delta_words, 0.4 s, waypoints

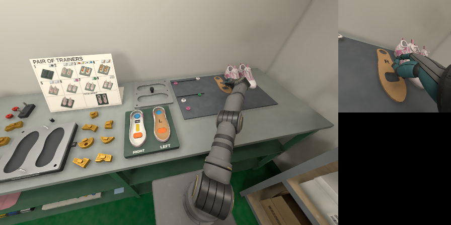R 401 545 736, -19 91 37, 46 -26 85, 0, tips 27 65 79, 24 93 102, 5 34 54. Base. Head -12 48. Camera 1391, 0 74 67, 100 0 0

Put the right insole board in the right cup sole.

R down 4t500500500i500500500m500500500 B500501500
